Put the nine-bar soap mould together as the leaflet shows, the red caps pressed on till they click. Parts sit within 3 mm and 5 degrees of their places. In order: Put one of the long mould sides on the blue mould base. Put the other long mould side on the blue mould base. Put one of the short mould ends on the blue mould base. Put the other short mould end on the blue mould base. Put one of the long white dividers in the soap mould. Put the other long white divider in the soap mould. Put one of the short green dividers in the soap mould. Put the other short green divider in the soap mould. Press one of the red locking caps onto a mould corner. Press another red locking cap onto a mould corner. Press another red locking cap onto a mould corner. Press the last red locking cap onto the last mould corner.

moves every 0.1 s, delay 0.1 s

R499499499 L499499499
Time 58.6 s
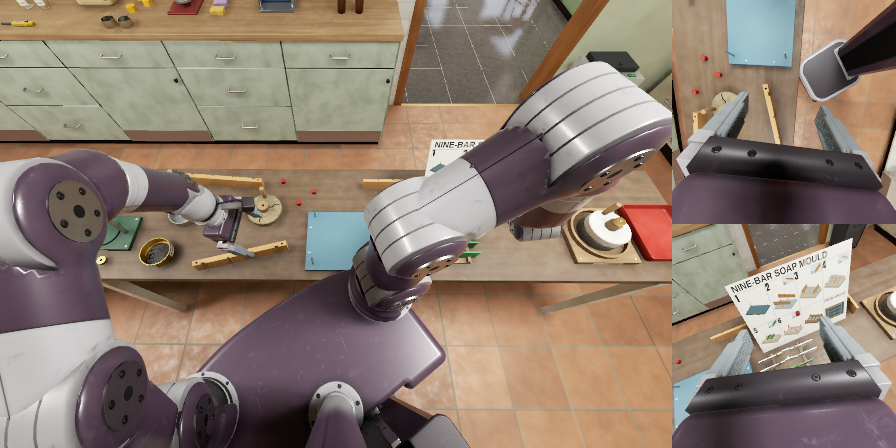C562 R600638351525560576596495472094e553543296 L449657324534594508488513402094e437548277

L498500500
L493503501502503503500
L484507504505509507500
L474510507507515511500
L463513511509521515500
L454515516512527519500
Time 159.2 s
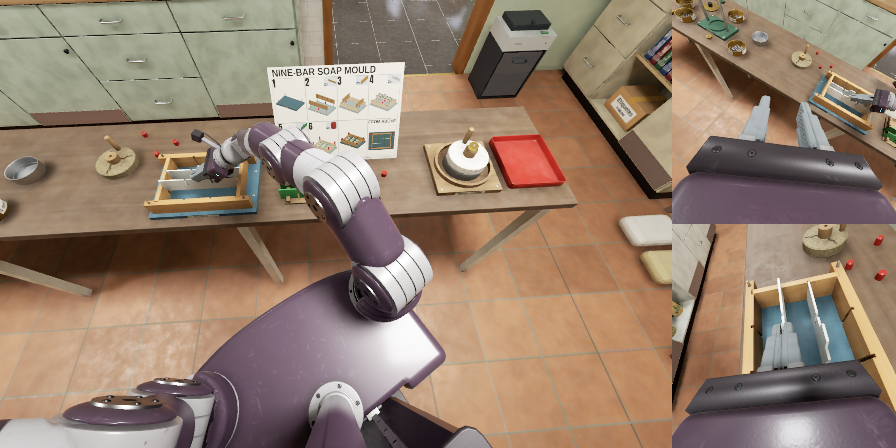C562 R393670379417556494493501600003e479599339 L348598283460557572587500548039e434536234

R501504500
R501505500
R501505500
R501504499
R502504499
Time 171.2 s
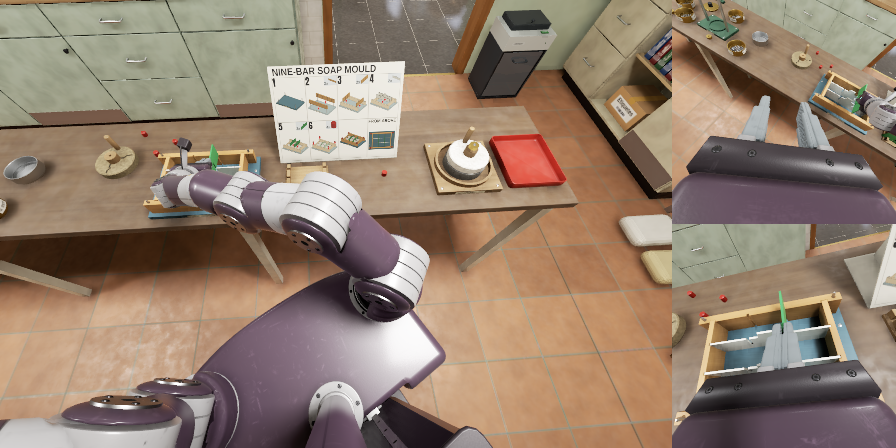C562 R403663389494555583600500508003e463600314 L348597283460557572587500548039e434535234

R502505500
R502505499
R502504499
R502504500
R502505500
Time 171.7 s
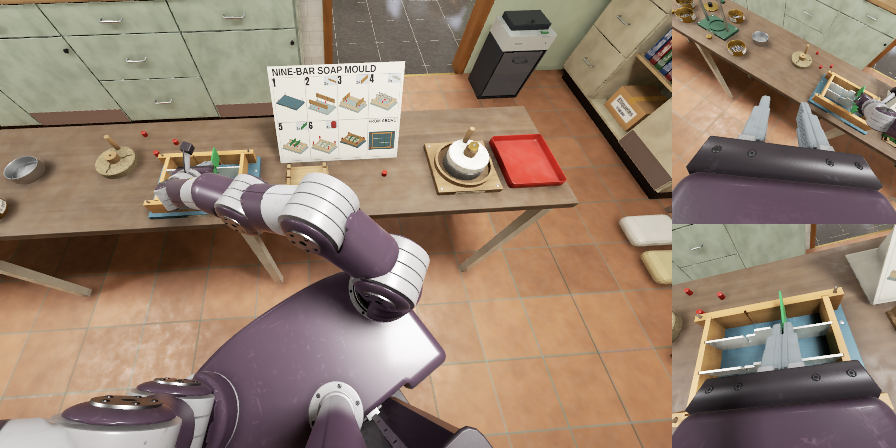C562 R403666389493555583600500508003e463603314 L348597283460557572587500548039e434535234

R502505500
R502505499
R502504499
R502504500
R502504500
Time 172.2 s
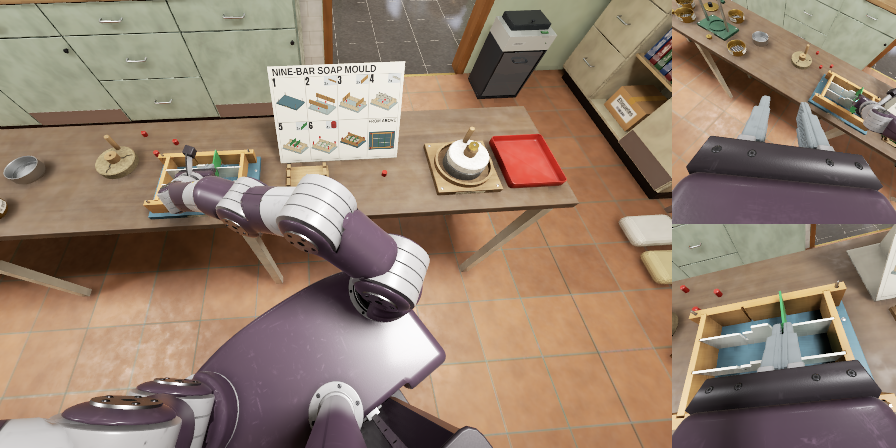C562 R404669389494555583600500508003e463605315 L348597283460557572587500548039e435535234

R502505500
R502505500
R502505500
R502505500
R502505499
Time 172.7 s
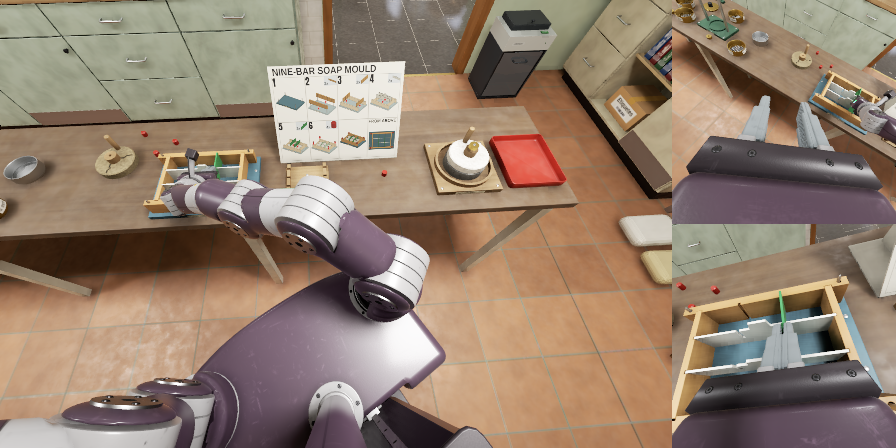C562 R403672389494555583600500508003e463607315 L348597283460557572587500548039e435535234

R502504499
R502504500
R502504500e498501501
Re498500501
hold
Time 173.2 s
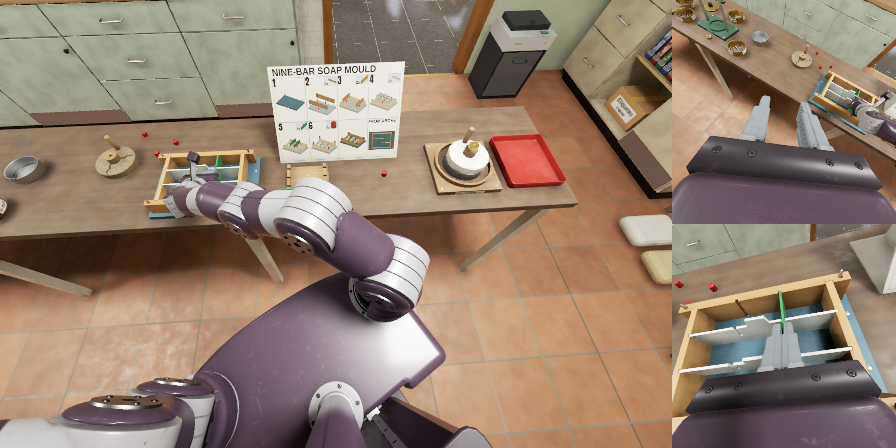C562 R403674389494555583600500508003e462609315 L348597283460557572587500548039e434536235

R502499500
hold
hold
hold
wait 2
R502499499500500500510 L510503507500504500500
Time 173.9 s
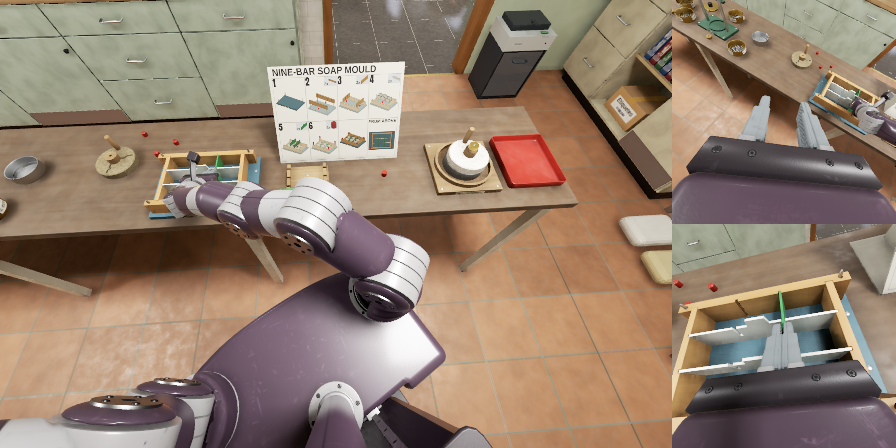C562 R403674389494555583600500508003e462608315 L348598283460557572587500548039e434536234

R502497499500500500508 L520509515500508500496
R502487500 L532515524500513500500
R503475500500500500503 L541520531500518500496
R511463500500499500500 L545523534500521500500
R522455501500497500506 L547524535500522500497
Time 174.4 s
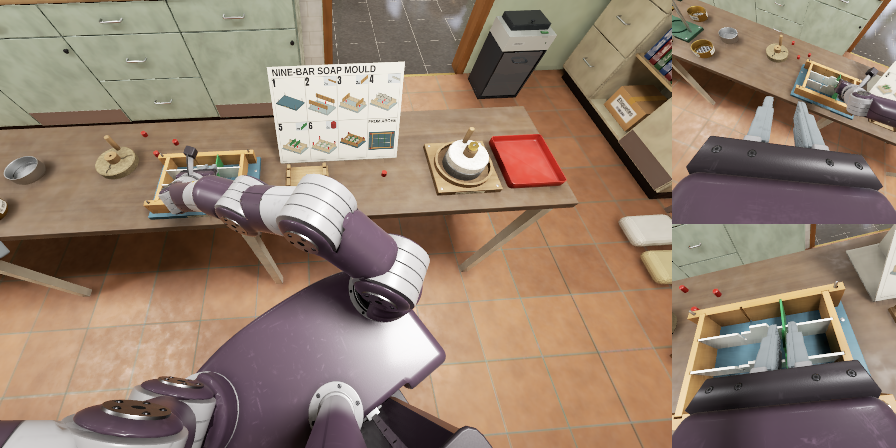C562 R404667389493555583600500508014e463604315 L362605295477557579596501528031e435537235

R537457503499495500500 L548523535501521500500
R549463503499493500506 L549523536501521500497
R555468503498492499500 L549524535500522500500
R554470503497492499506 L548524534500522500496
R554470503496493498500 L548524535501522499500
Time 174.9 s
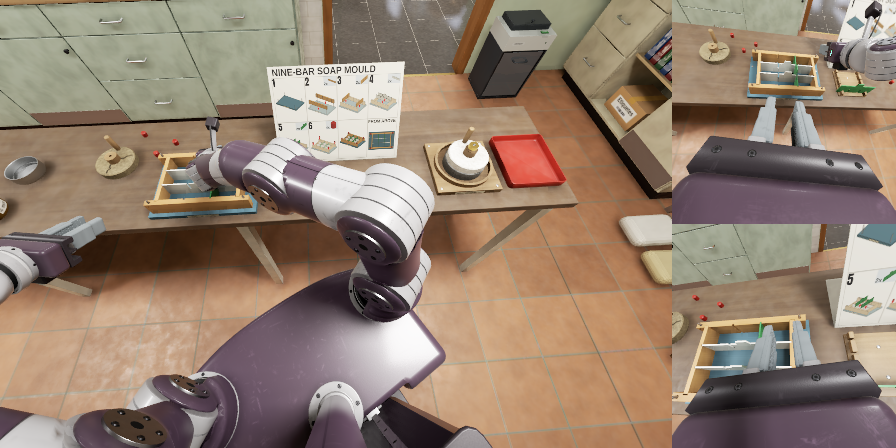C562 R426647390483557580598500521032e482579312 L387619314509557581599501489021e430540241

R554471503495493498505 L547524534501521499497
R554471503494493498500 L546524532501520500500
R555470503493493497503e522476494 L547524533501521500500e477501543
R554470502493493497500 L547523532500521500500
R554470502494492498500 L546526533500521500500
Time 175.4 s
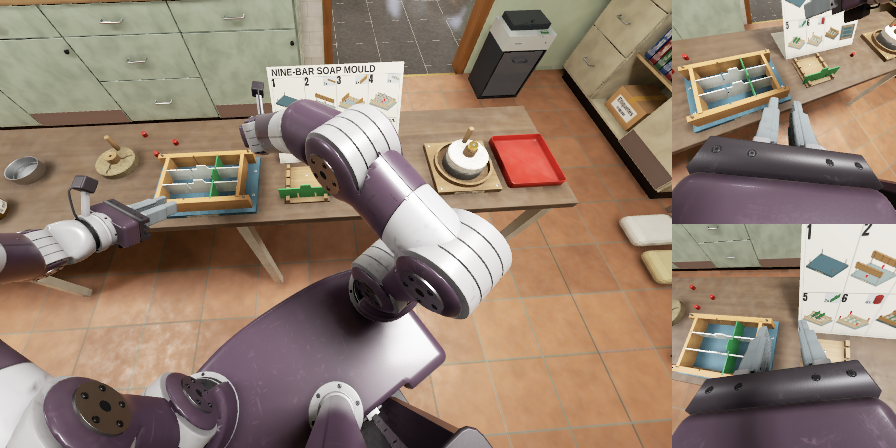C562 R451633392475564572594500533040e506560306 L409630331537557574589501455018e420545257

R555471501496492498500 L546524532501521499500
R555470502498492498500e519456497 L547523531501521499500e498516523
R553470503501492500500 L545523531501521500500
R557469501503492501500 L545525532501522499500
R556469502505492502500 L545525531501521499500
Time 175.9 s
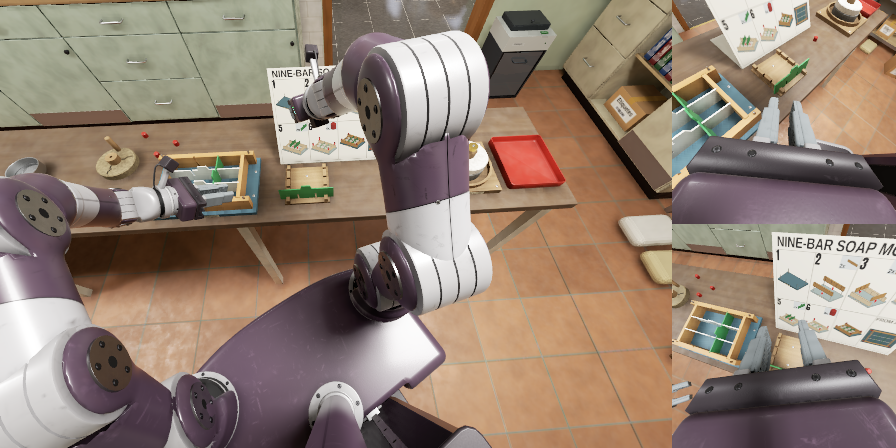C562 R483616393463567565587501549040e519539301 L436646350565557550561500421018e419558279

R552469504507492503500e507499493 L544523530501520500500e511535542
R551468504506493503500 L544524531501520500500
R547471503505493503500 L543524531500520500500
R537478501503494501500 L542523529501519499500
R525485500501496500500 L539521527501518499500
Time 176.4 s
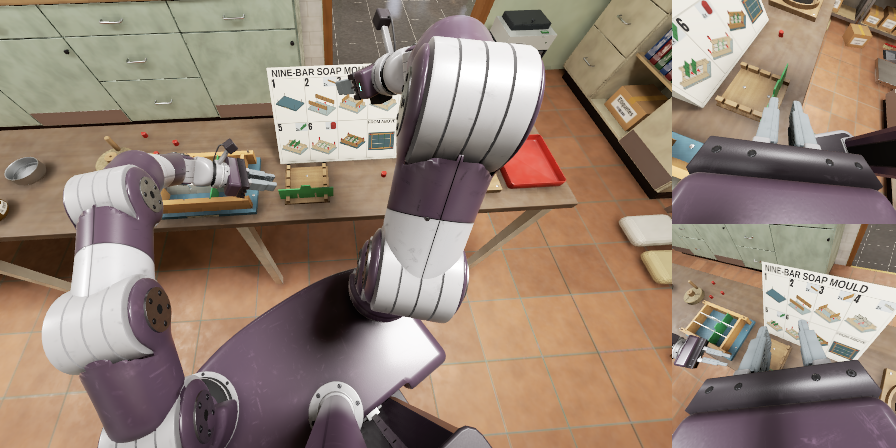C562 R509600395450558565579500561040e526537295 L460659367580556521526499403018e426580301

R512492500 L529516520501514500500
R504495499 L519511512501508500500
L510505505501504499500
L503501501
hold
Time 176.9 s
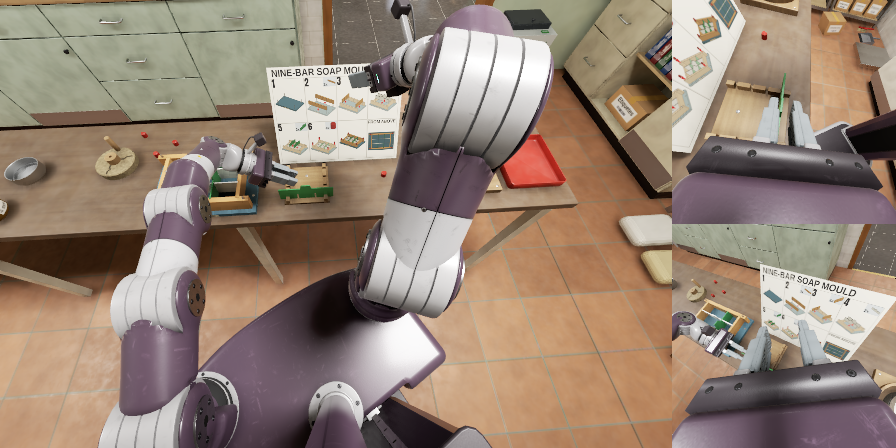C562 R514597395449558564578500563040e527536296 L471666375583556505507500400018e432603310

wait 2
R500499499
hold
R498499498 L500499498
R498498497
hold
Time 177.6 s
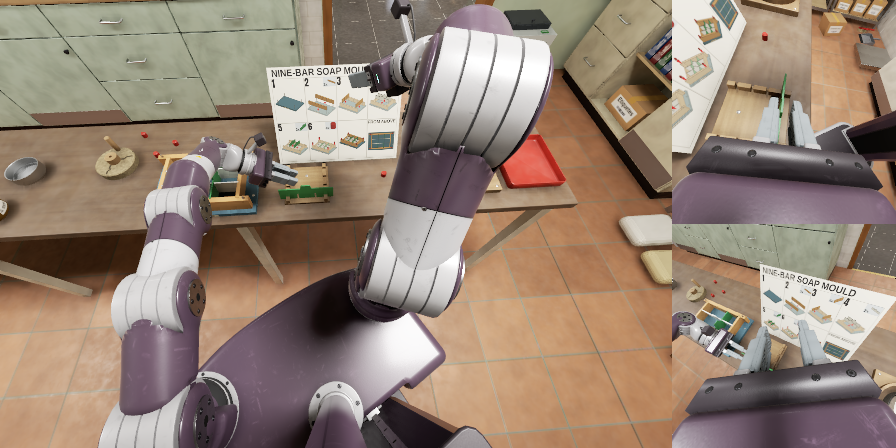C562 R514597395449558564578500563040e527536297 L471666375583555506507500400018e432604311

R500499498
hold
L501499498
L505503498
L511507499499500500500
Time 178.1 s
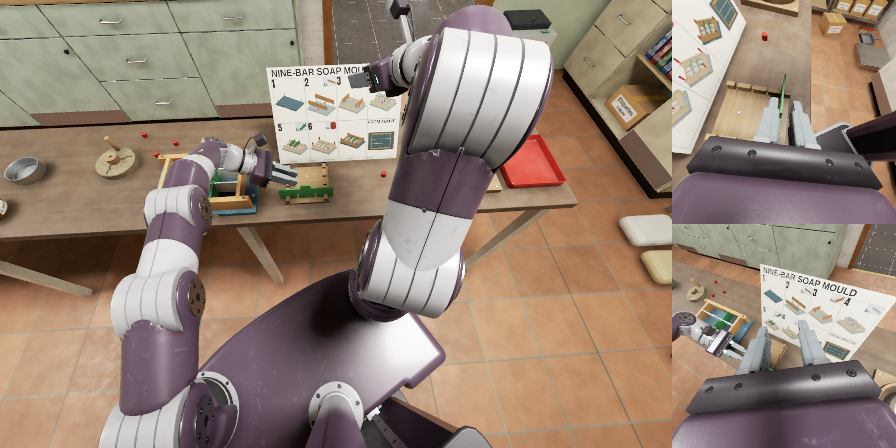C562 R514597395449558564578500563040e527536296 L472666375583555506507500400018e433603310

L514511500
L513513500
L508513499500500499500
L504512499
L501511499
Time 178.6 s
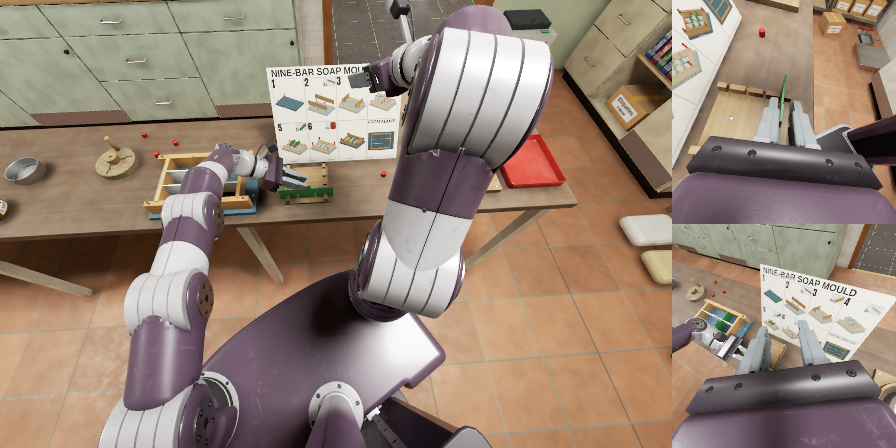C562 R514597395449558564578500563040e527536296 L477673375583555505507499400018e436609311

L500510499500500500500
L499506498
L499502499
hold
hold
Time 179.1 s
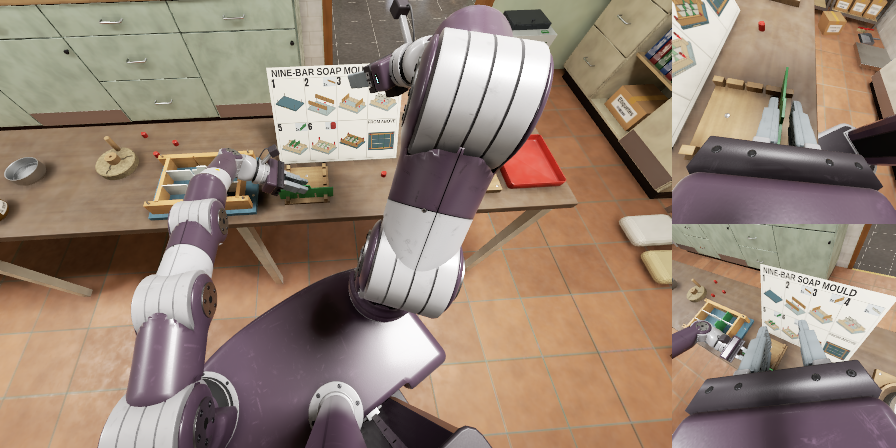C562 R514597395449558564578500563040e527536296 L478677376583555505507498400018e436615311

hold
L500499498500500500482
hold
hold
hold
L500493499
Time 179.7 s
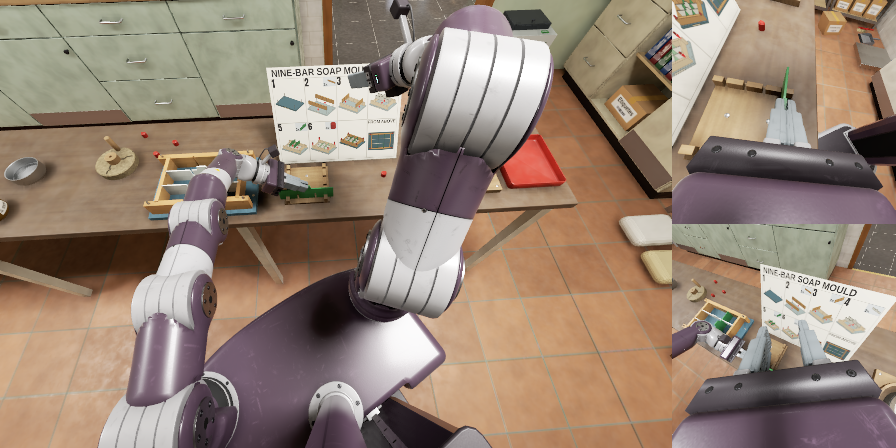C562 R514597395449558564578500563040e527536296 L478677376583555505507498400003e436615311

L500483498
L500470498
L500458498
L500458498
L500466498
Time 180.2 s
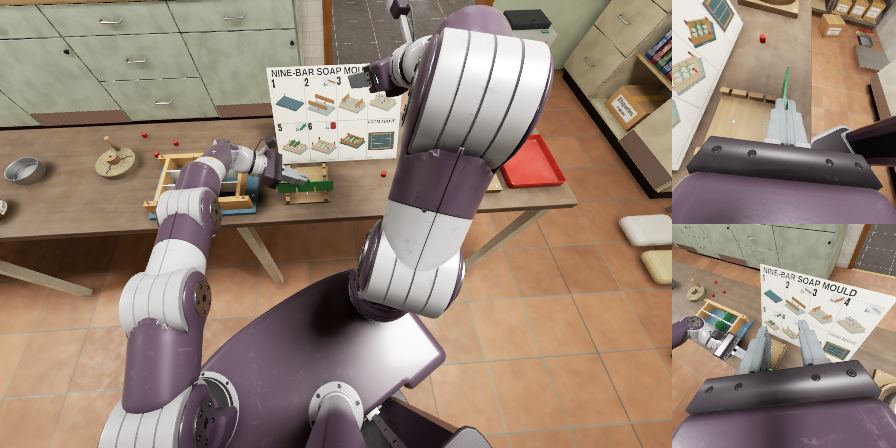C562 R514597395449558564578500563040e527536296 L478666376583555505507499400003e436603311

L500479498
hold
L500497499
hold
hold
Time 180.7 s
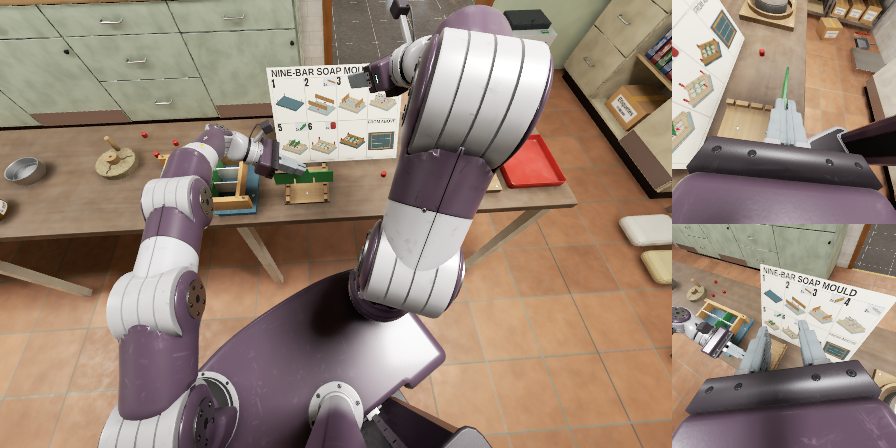C562 R514597395449558564578500563040e527536296 L478656376583555505507498400003e436596310

L490499499501495500500
L478498502501489500500
L464496504500482500500
L455495506500477500500
L450495506500475500500
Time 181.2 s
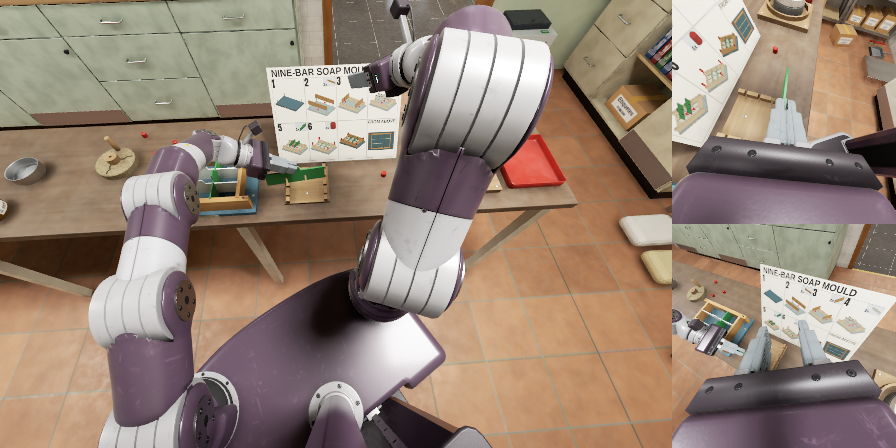C562 R514597395449558563578500563040e527536296 L469656377582555518522499403003e432590307

L448496506500474501500
L450496506500473501500
L450495506500473501500
L449495506500474501500
L446496505500474501500
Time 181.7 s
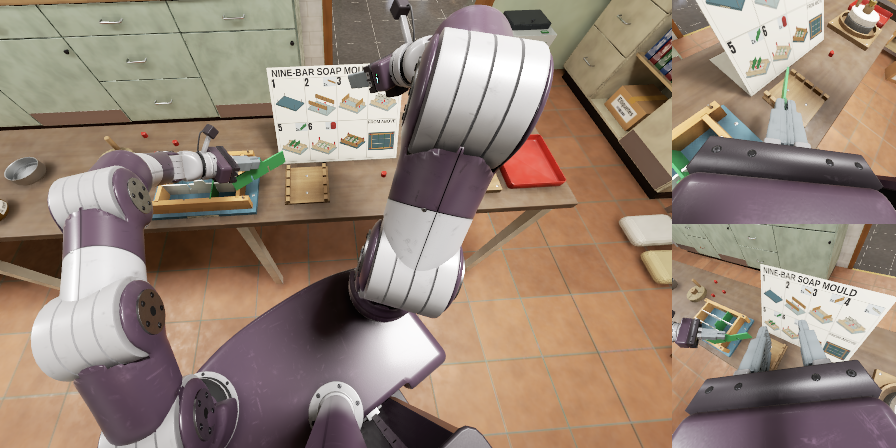C562 R514597395449558563578500563040e527536297 L442654381563555555566499425003e422578299

L443496505500475500500
L438494506501474500500
L438494505501473501500
L440495504500473501500
L442495503500473500500
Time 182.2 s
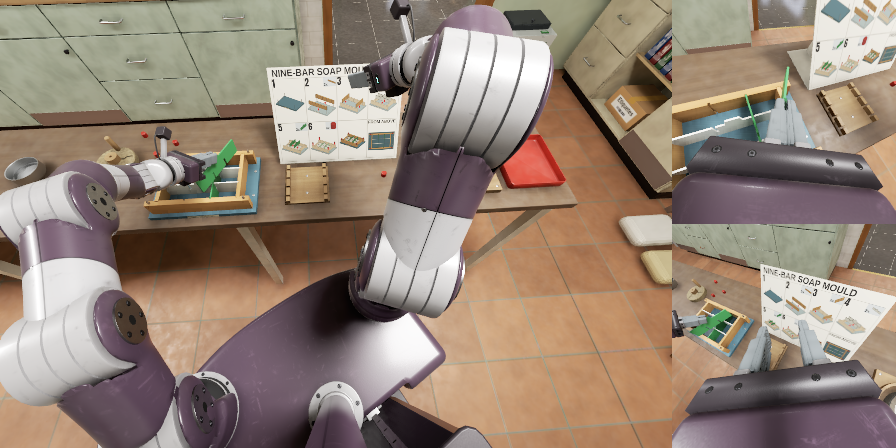C562 R514597395449558563578500563040e527536297 L414652384534555576591499460003e416574292

L445497503501473500500
L455505502501477501500
L469514501500484501500
L483517502500491501500
L493517501
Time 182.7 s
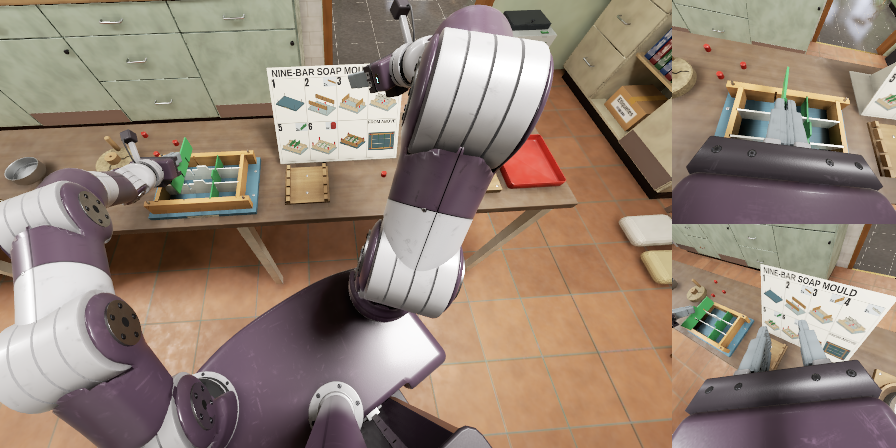C562 R514597395449558564578500563040e527536297 L386654385497555583600500503003e413577291

L499510500
L500503500
L501499500
hold
hold
